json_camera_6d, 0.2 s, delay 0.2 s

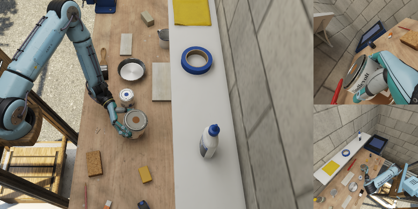R -107 80 1282, 95 31 4, -25 84 -48, 96, tips 13 -11 123, 20 107 124, 2 104 125, -13 104 122, -28 105 101. Camera 1263, 1 -49 -87
{"arm": {"position": [-0.107, 0.080, 1.282], "rotation": [0.177, -0.445, -0.878, -0.254, 0.841, -0.477], "gripper": 0.096, "thumb": [0.013, -0.011, 0.123], "index": [0.020, 0.107, 0.124], "middle": [0.002, 0.104, 0.125], "ring": [-0.013, 0.104, 0.122], "little": [-0.028, 0.105, 0.101]}}

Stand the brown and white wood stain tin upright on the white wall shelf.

{"arm": {"position": [-0.103, 0.068, 1.257], "rotation": [0.169, -0.449, -0.878, -0.254, 0.841, -0.478], "gripper": 0.087, "thumb": [0.018, 0.025, 0.127], "index": [0.020, 0.092, 0.128], "middle": [0.004, 0.089, 0.125], "ring": [-0.013, 0.101, 0.123], "little": [-0.028, 0.105, 0.101]}}
